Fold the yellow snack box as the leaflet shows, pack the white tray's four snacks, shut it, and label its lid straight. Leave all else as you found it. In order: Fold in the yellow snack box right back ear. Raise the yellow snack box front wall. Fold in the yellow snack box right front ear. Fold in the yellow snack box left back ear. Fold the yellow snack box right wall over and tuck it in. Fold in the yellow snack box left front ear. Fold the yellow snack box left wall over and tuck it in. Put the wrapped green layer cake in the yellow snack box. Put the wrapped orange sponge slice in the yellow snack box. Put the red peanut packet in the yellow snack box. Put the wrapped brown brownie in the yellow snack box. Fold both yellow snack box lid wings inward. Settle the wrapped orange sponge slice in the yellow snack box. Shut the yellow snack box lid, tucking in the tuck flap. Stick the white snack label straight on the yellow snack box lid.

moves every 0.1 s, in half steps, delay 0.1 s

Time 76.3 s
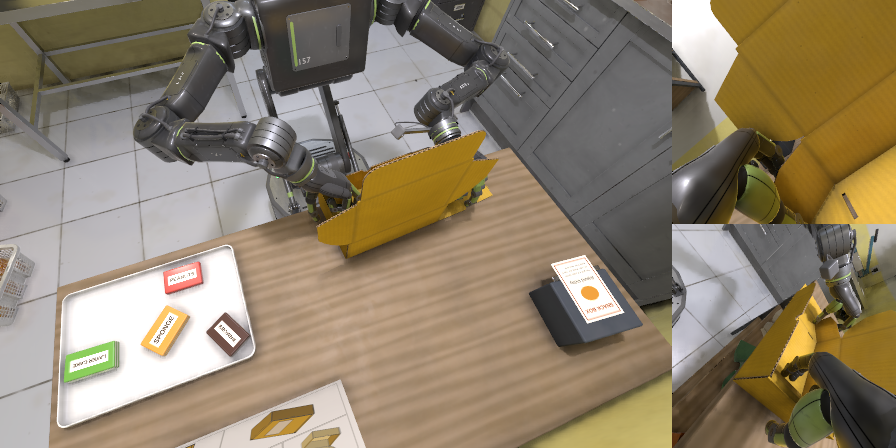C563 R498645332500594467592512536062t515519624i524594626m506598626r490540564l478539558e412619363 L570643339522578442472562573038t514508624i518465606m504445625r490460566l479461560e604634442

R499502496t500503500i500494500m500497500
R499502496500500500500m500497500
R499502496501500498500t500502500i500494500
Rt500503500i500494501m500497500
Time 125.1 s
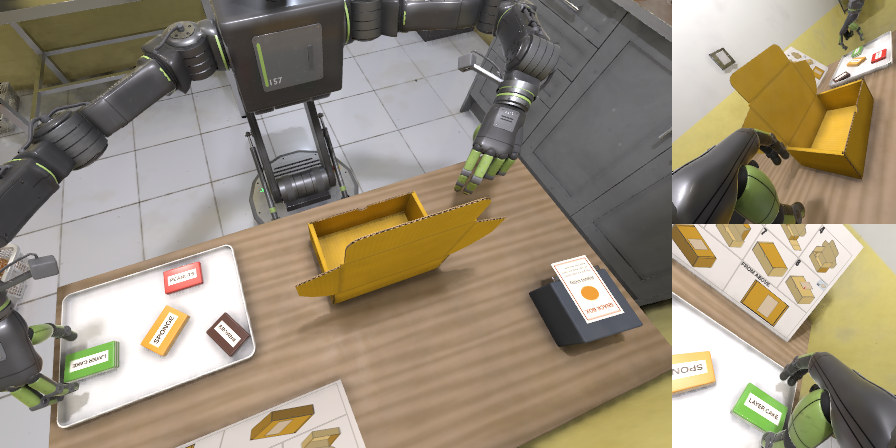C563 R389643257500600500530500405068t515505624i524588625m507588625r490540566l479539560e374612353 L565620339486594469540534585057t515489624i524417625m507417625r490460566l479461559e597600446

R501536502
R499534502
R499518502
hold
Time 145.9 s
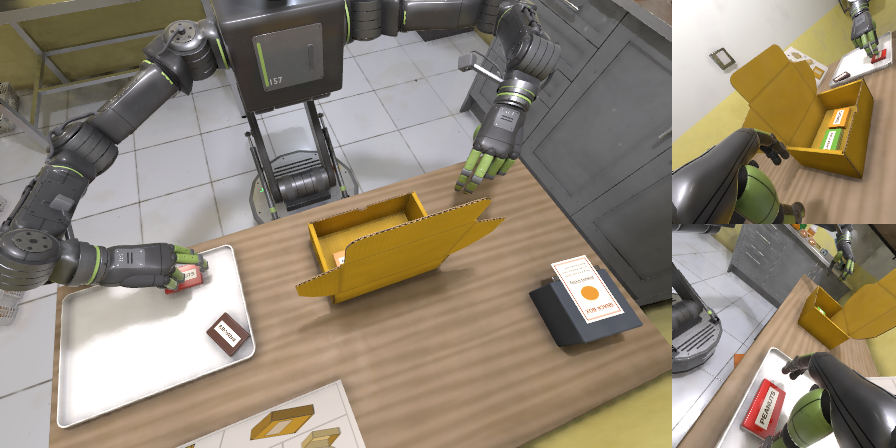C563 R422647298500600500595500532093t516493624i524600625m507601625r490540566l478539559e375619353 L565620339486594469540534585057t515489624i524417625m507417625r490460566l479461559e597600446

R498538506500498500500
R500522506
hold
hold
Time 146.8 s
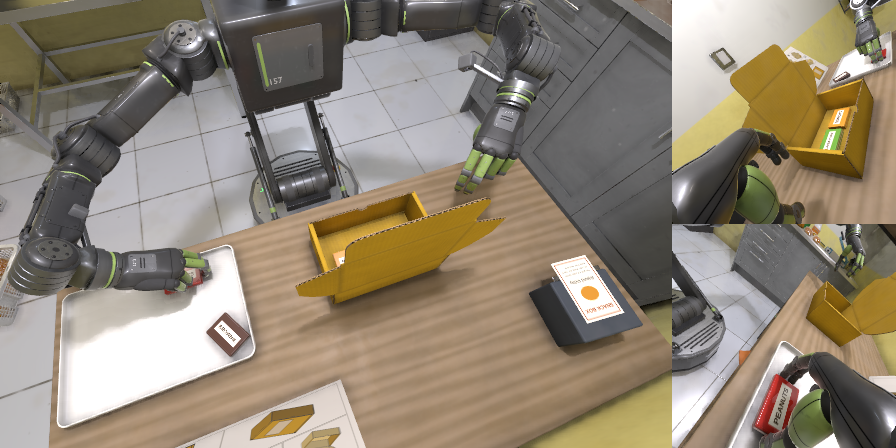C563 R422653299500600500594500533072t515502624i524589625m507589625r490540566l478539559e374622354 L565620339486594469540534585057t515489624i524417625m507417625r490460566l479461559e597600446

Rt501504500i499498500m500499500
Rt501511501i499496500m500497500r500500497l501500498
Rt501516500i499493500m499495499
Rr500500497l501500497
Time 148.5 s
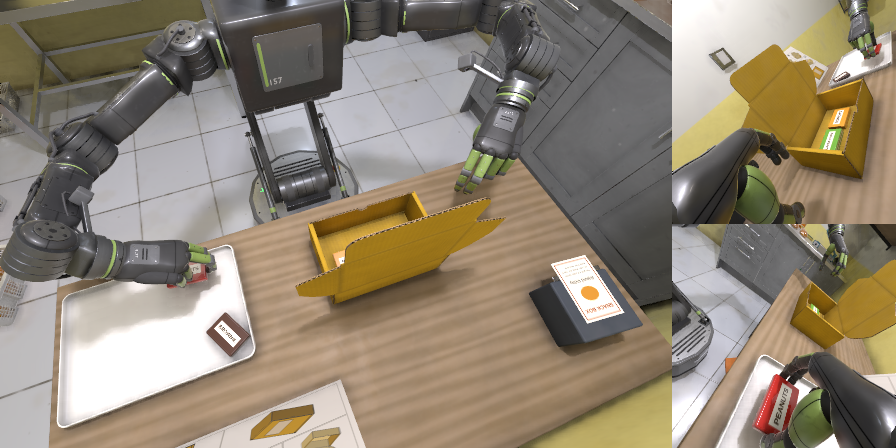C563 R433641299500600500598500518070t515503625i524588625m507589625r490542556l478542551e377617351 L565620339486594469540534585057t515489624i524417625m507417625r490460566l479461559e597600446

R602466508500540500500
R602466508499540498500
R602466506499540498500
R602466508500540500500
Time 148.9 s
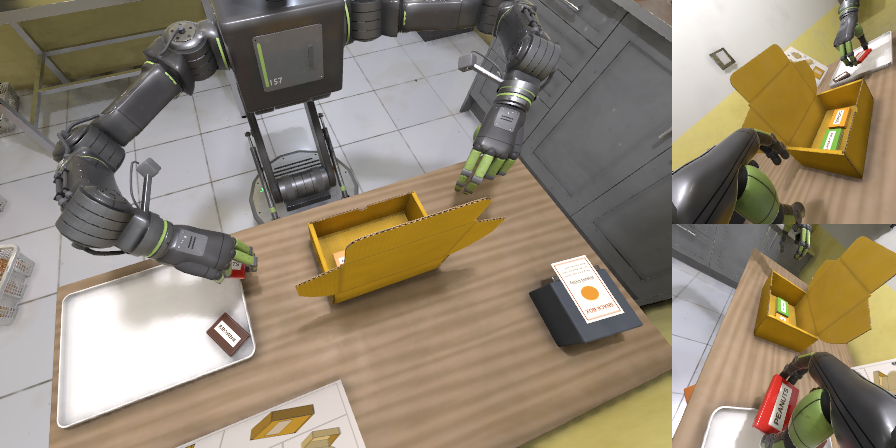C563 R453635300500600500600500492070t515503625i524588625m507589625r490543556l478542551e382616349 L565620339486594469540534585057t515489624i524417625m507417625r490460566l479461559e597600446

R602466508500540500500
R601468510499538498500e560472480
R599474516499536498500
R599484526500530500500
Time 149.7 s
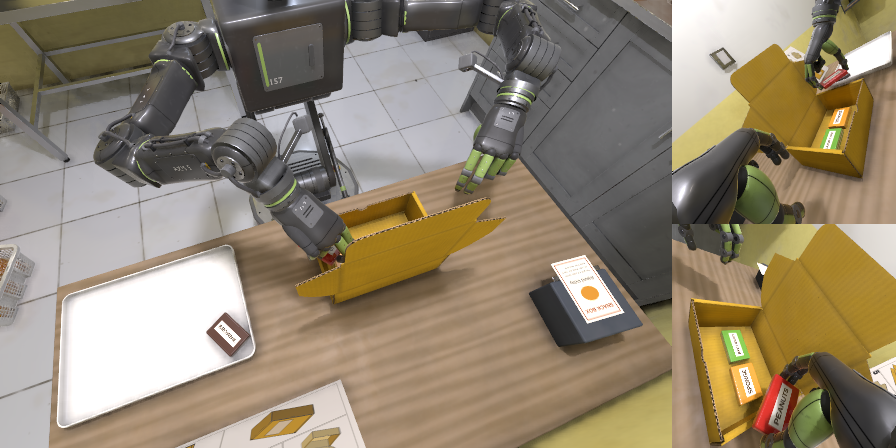C563 R501626308499600500583500444070t515503625i524588625m507589625r490543556l478542551e416606340 L565620339485594469540534585057t515489624i524417625m507417625r490460566l479461559e597600446

R597496538501520498500e585476507
R597498538499518498500
R594504535498518499500
R572534516500514500500
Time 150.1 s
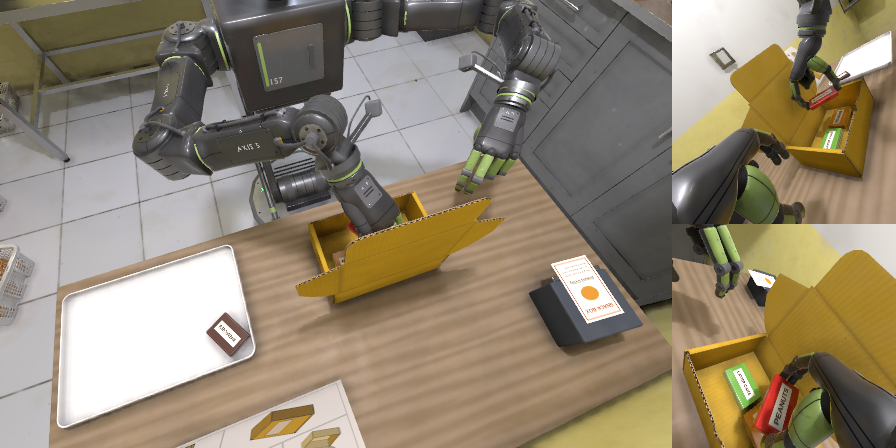C563 R523626316500600500574500432070t515503625i524588625m507589625r490543556l478542551e436602343 L565620340485594469540534585057t515489624i524417625m507417625r490460566l479461559e597600446

R546568498500508500500
R521584491
R505582495499502498500
R497560497
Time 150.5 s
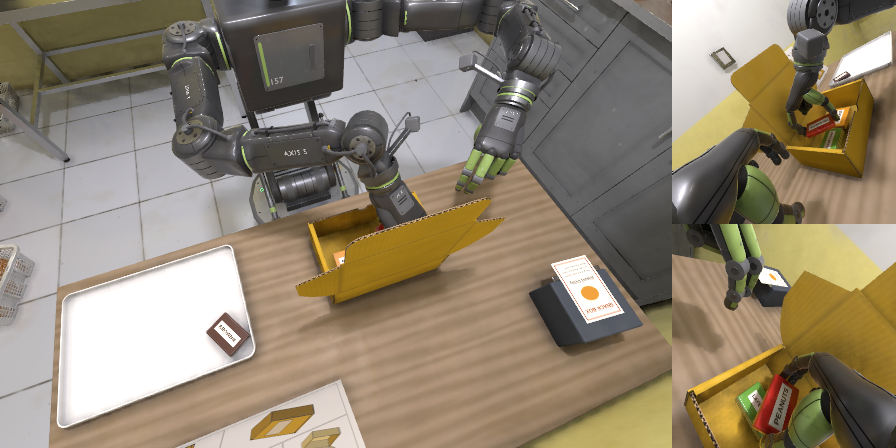C563 R533639316499600501570501429070t515503625i524588625m507589625r490543556l478542551e442608344 L565620339485594469540534585057t515489624i524417625m507417625r490460566l479461559e597600446

R496536501
R498516501e498506499
Re500496500
hold
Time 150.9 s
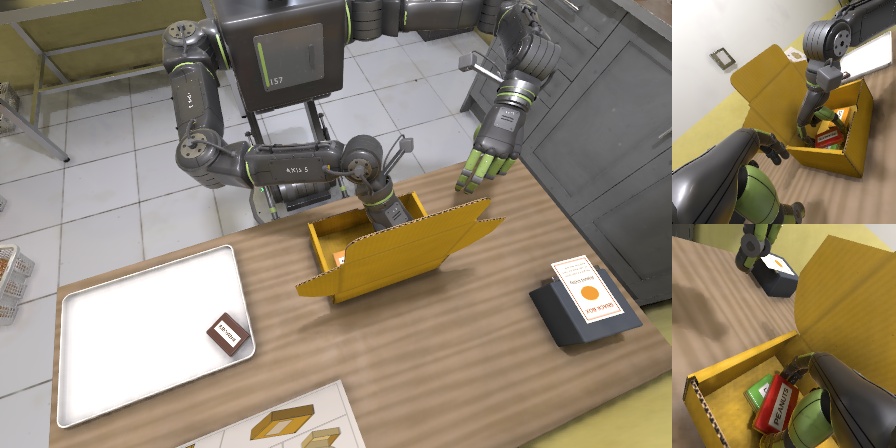C563 R533649316500600500569500428070t515503625i524588625m507589625r490543556l478542551e440613344 L565620340485594469540534585057t515489624i524417625m507417625r490460566l479461559e597600446

hold
hold
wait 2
R496496501
hold
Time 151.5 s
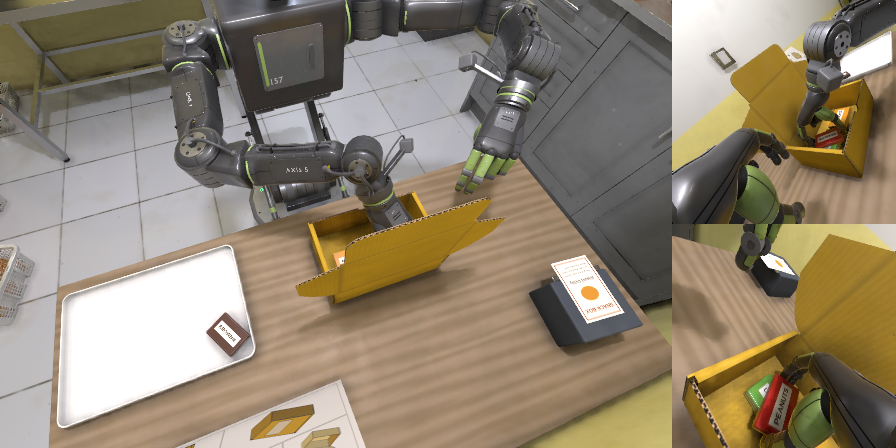C563 R533648316500600500569500428070t515503625i524588625m507589625r490543556l478542551e440613344 L565620339485594469540534585057t515489624i524417625m507417625r490460566l479461559e597600446

hold
hold
Rt501507500i500496500m500496500
Rt499500500i500499500m500499500
Rt500498500i500502500m500502500
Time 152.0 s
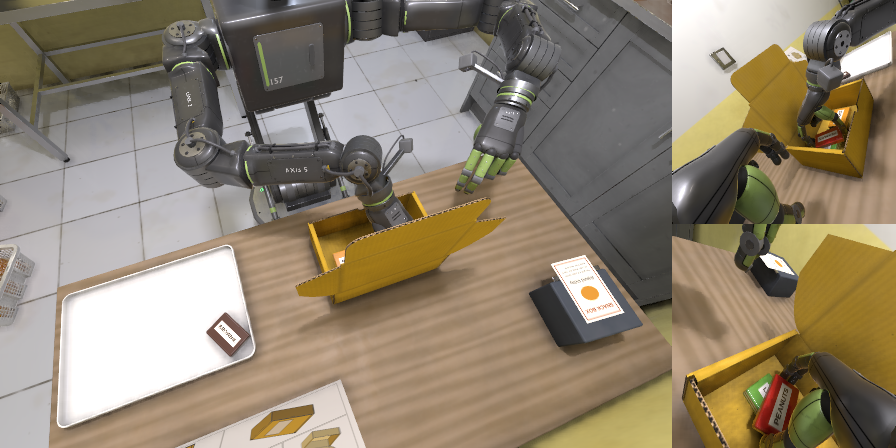C563 R533648316500600500569500428071t515502624i524588625m507589625r490543556l478542551e440613344 L565620339485594469540534585057t515489624i524417625m507417625r490460566l479461559e597600446

R498490501t500496500i500505500m500505500
R497454503t500494500i500509500m500508500r500499502l500499501
R495416505t500496500r500498505l501498505
R485400508500502500500t500499500i500503500r500499504l500499504
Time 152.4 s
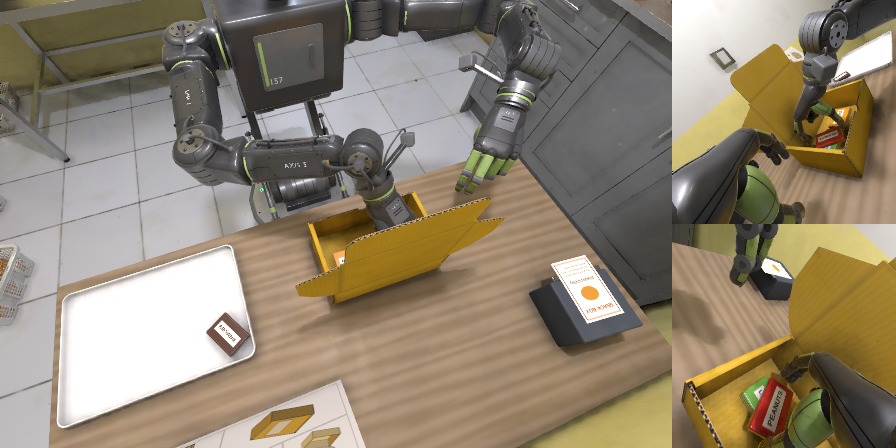C563 R532639316500600500569500428085t514496624i524597625m507596625r490542558l478541552e440608344 L565620339485594469540534585057t515489624i524417625m507417625r490460566l479461559e597600446

R469410506500506500500r500498506l501498504
R438444491500514500500r500499505l500499504
R413480477500520500500m499500500l501499504e432488485
R401496468500524500500
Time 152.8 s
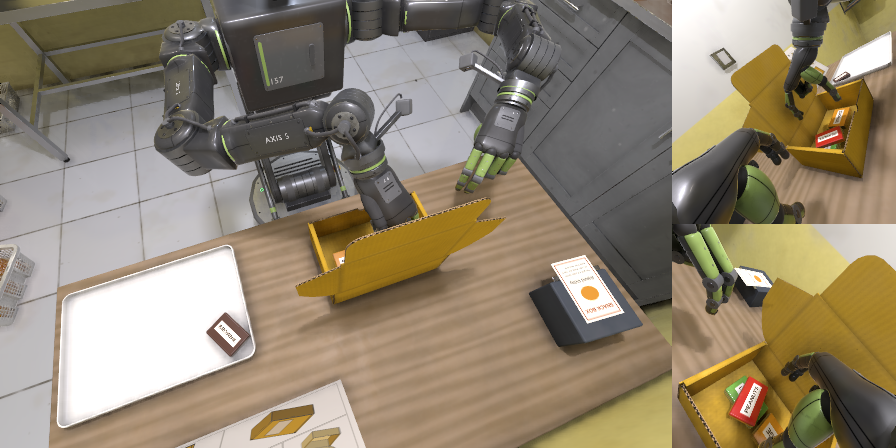C563 R523627315500600500564500423085t515497624i524597625m507597625r490541564l479539557e436603343 L565620340485594469540534585057t515489624i524417625m507417625r490460566l479461559e597600446

R399496467502524501500r500500502
R401496468502524501500l500500501
R403498468500524500500
R403498468500524500500
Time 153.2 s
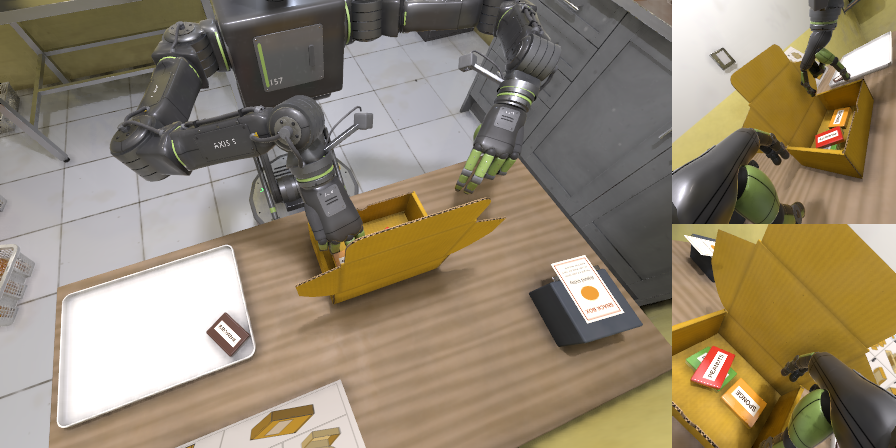C563 R502626308501600500549500413085t515497624i524597625m506597625r490541566l479539559e419603341 L565620339485594469540534585057t515489624i524417625m507417625r490460566l479461559e597600446

R403498468502524501500
R404502465501530502500e438498507
R409506462499538502500
R418512458500548500500
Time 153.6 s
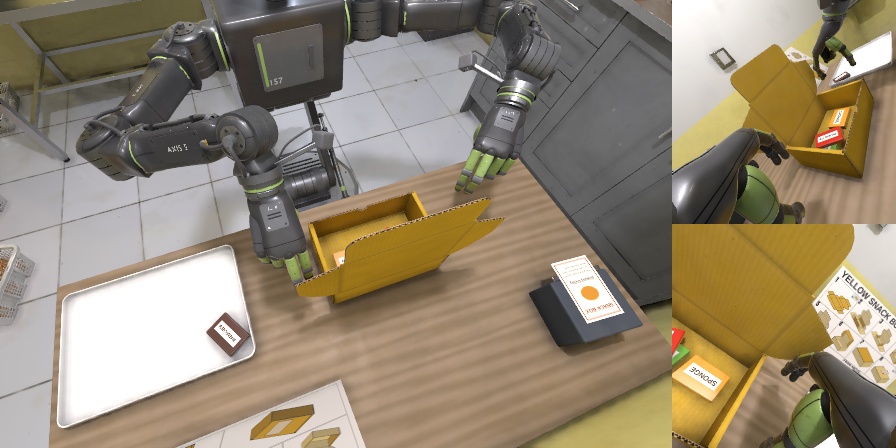C563 R478627299500600500525500403085t515497624i524597625m506597625r490541566l479539559e401604342 L565620339485594469540534585057t515489624i524417625m507417625r490460566l479461559e597600446

R429518457500552500500
R435520457500554500500
R433520456500556500500
R433518458499556502500
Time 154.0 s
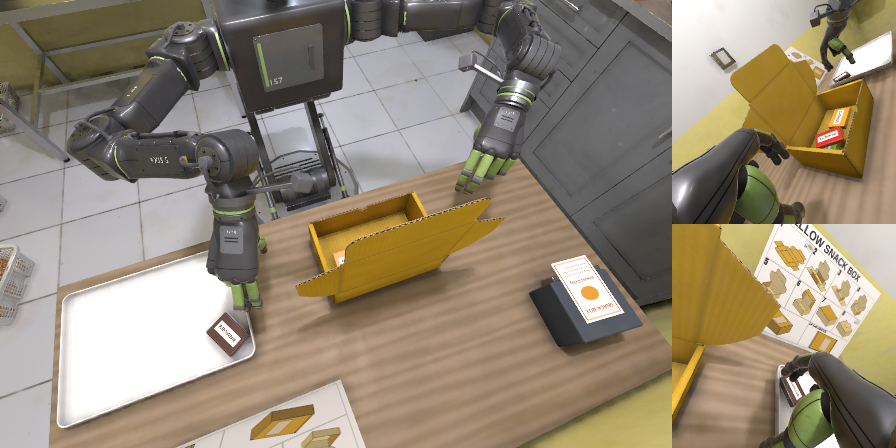C563 R465631291501600500489500401085t515497624i524597625m506597625r490541566l479539559e399605343 L565620339485594469540534585057t515489624i524417625m507417625r490460566l479461559e597600446

R435518459499554502500
R435520457500554500500e504498499
R438524453500552500500
R461532441499540502500
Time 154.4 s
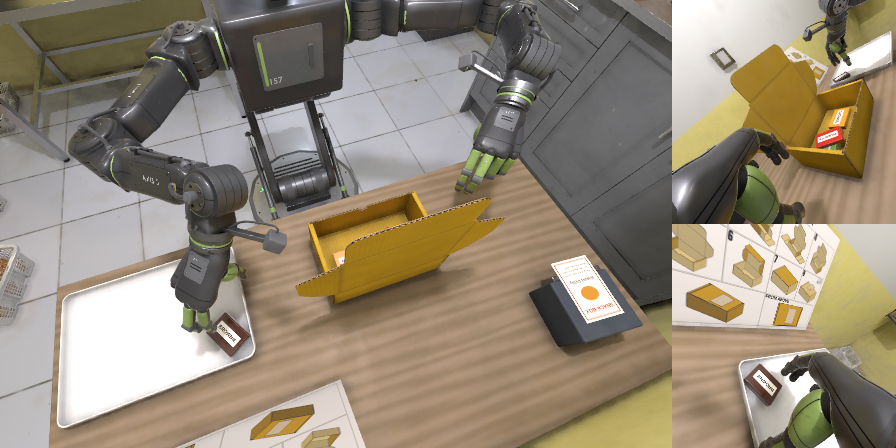C563 R451636281501600500450501414085t515497624i524597625m506597625r490541566l479539559e399606342 L565620339485594469540534585057t515489624i524417625m507417625r490460566l479461559e597600446

R487544436499524502500
R499530458498512501500
hold
hold
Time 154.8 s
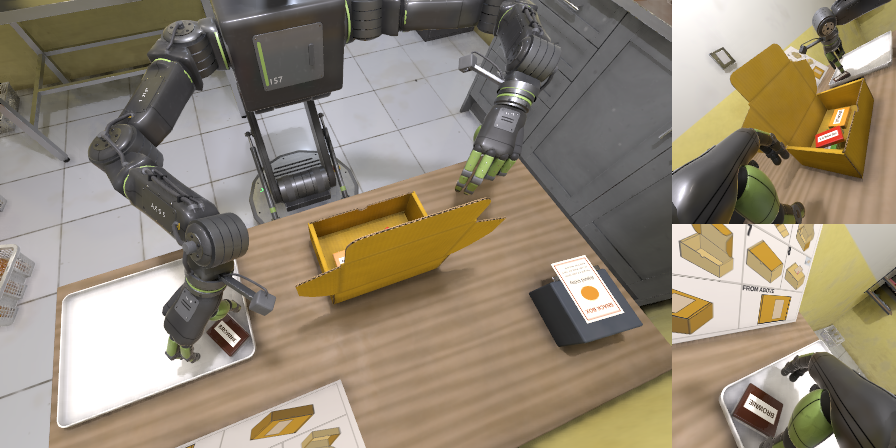C563 R447643271500600500436500424085t515497624i524597625m506597625r490541566l479539559e406608341 L565621339485594469540534585057t515489624i524417625m507417625r490460566l479461559e597600446

R499496502
hold
hold
hold
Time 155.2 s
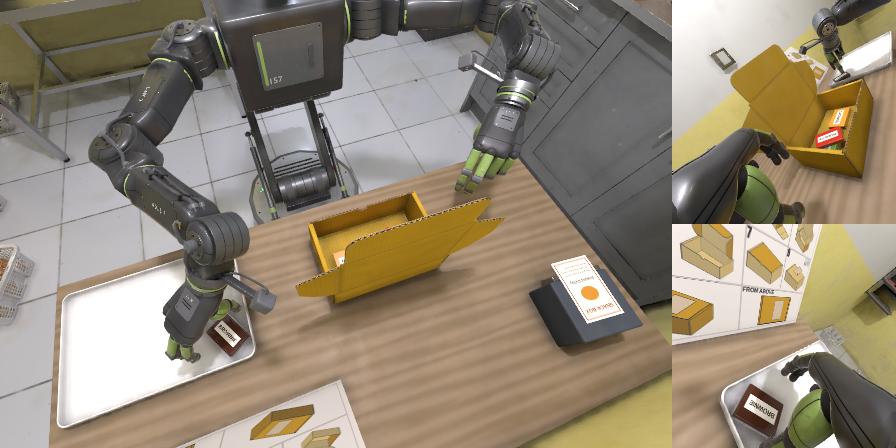C563 R447643271500600500436499423085t515497624i524597625m506597625r490541566l479539559e407608341 L565620339485594469540534585057t515489624i524417625m507417625r490460566l479461559e597600446

hold
R499498502
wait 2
R499500504t500505500i499494500m500494500
hold
R496500505t500505500i500495500m500494500
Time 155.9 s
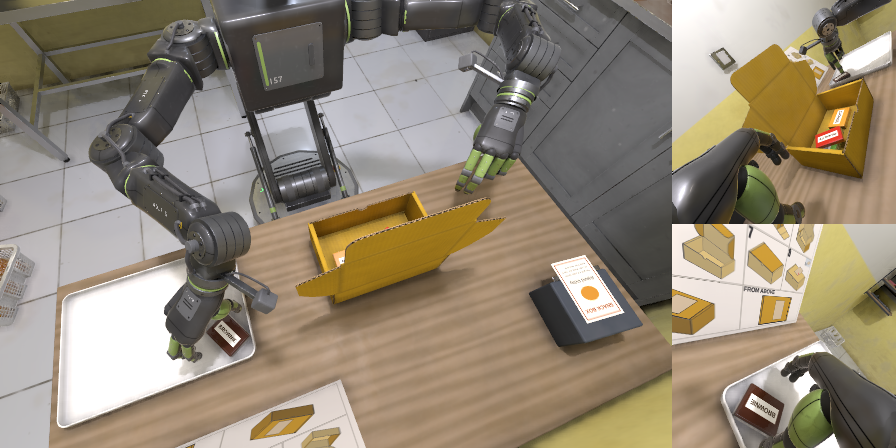C563 R448643271500600500436499423076t515501624i524592625m506592625r490541566l479539559e407608341 L565620339485594469540534585057t515489624i524417625m507417625r490460566l479461559e597600446

R496502505t500504500i500496500m500495500
R496502505t500502500i500498500m500499500
R497504503t500507500i500496500m500497500r500500499l500501499
R497516503t500502500i500498500l500501500
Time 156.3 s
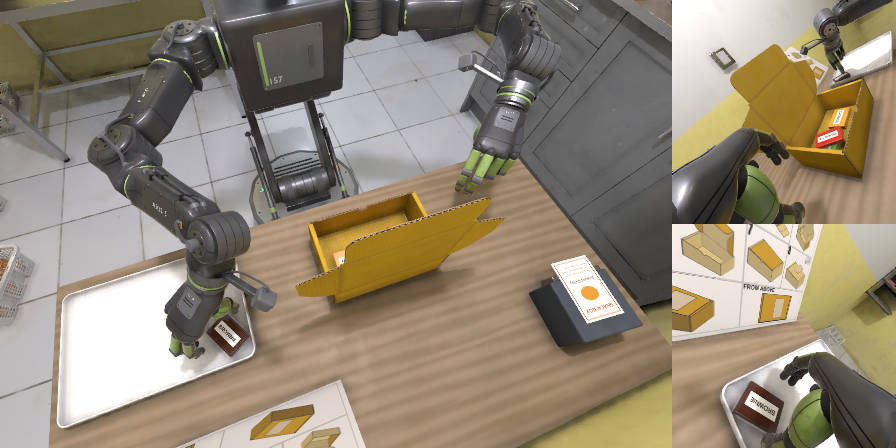C563 R447644272500600500436499423069t515505624i524588625m506589625r490541566l479539559e406609341 L565620339485594469540534585057t515489624i524417625m507417625r490460566l479461559e597600446

R499528502t501507500i500495500m500495500r500500498l500500499
R499534502t500499500i500501500m501500500r500500501l500500501
R499534502i500501500
R498520501m500502500
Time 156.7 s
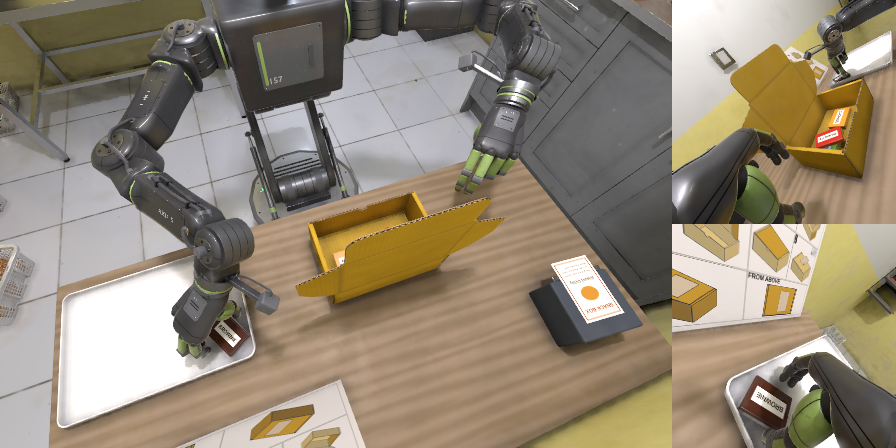C563 R447651272499600500436499423063t515508625i524586625m506586625r490541566l478539559e405612341 L565620339485594469540534585057t515489624i524417625m507417625r490460566l479461559e597600446

R498506501
hold
hold
Rt500512500i500488500m500488500
hold
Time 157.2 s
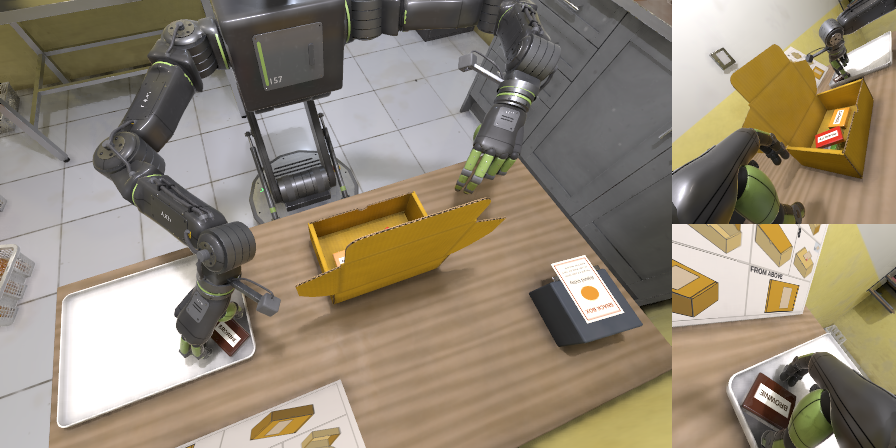C563 R447653272500600500436499423065t515507625i524587625m506587625r490541566l478539560e405613341 L565620339485594469540534585057t515489624i524417625m507417625r490460566l479461559e597600446

Rt500511500i500488500m500488500
Ri500495500m500499500
Rt500502500i500499500m500499500r500500499
Rt501509499i499497500m500497499r500500497l501500498
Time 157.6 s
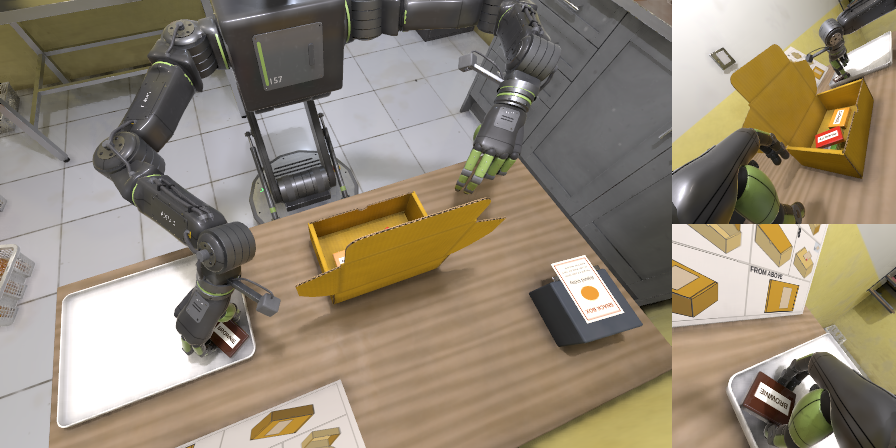C563 R447653272500600500436499423047t515514625i524576626m506578625r490541566l478539560e405613341 L565620339485594469540534585057t515489624i524417625m507417625r490460566l479461559e597600446

Rt501514498i499495499m500494498
Ri499494499r500500497l501500497
Rt501515497i500491498m500491498r500500497
Rr500500497l501500497
Rr500500497
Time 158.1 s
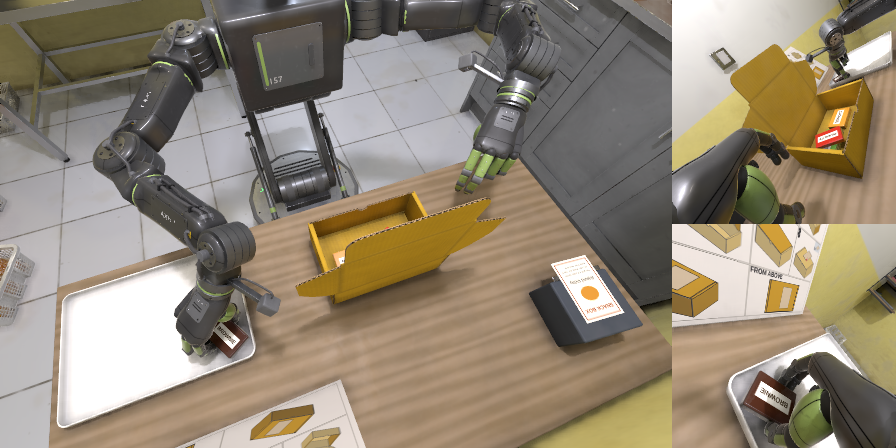C563 R447653272500600500436499423045t515516624i524575625m506576625r490541562l479539556e405613341 L565620339485594469540534585057t515489624i524417625m507417625r490460566l479461559e597600446

Rr500500497l500500498
Ri499493499m500493499l500500498
Rr500501497l500500498
hold
Rt501516498l500501498
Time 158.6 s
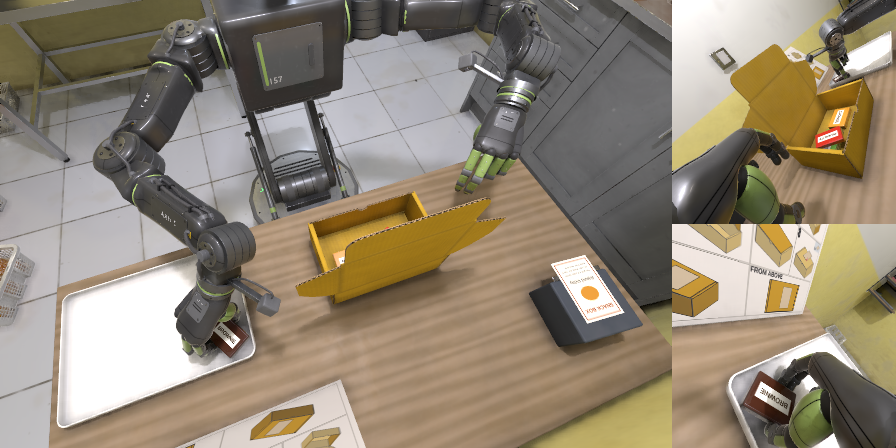C563 R447653272500600500436499423045t515516624i524575625m507576625r491541559l479540553e405613341 L565620339485594469540534585057t515489624i524417625m507417625r490460566l479461559e597600446

hold
R495474509r499501499
R485432523
R497412539500490500500r499501499l500501499e478458504 Le500500500
